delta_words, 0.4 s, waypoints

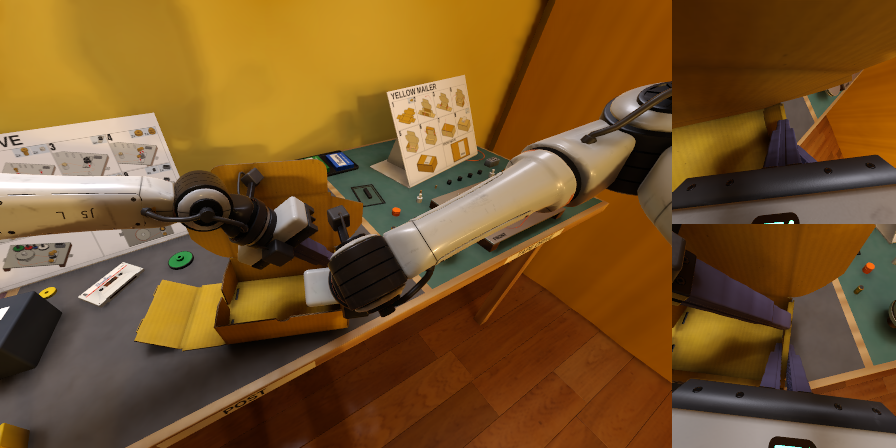R 11 420 292, -7 86 51, 99 0 14, 9. L -7 375 329, 61 75 27, 76 -64 4, 0. Base. Camera 457, 0 65 76, 100 0 0

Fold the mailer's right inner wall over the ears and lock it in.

R left 1 down 8 near 2 tipnear 1 open 15 L left 2 down 27 near 1 tipnear 1 tipleft 3 B500500500
